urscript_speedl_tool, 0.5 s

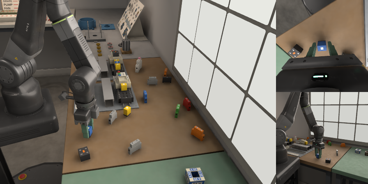R -175 616 678, 0 100 0, 17 0 99, 40. Base. Camera 1494, 2 54 84, 100 -3 0

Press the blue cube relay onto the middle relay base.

speedl(in_tool([0.000, 0.000, 0.000, 0.00, 0.00, 0.00]), a=5)
rq_move(255)
set_base([0.000, 0.000, 0.000])
